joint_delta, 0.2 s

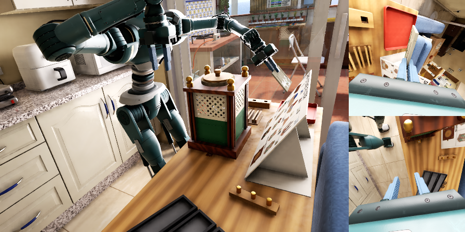R joints 116 74 -90 125 -69 106 143, 328 -302 376, -1 0 -100, 100 2 -1, 40. L joints 87 58 -101 102 -121 43 -35, 585 253 213, 63 -18 -76, 77 0 64, 5. Torso joints 440. Base. Camera 768 -883 536, -53 73 -43, 84 53 -12

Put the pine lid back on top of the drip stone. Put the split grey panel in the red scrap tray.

L475439501385535457446495
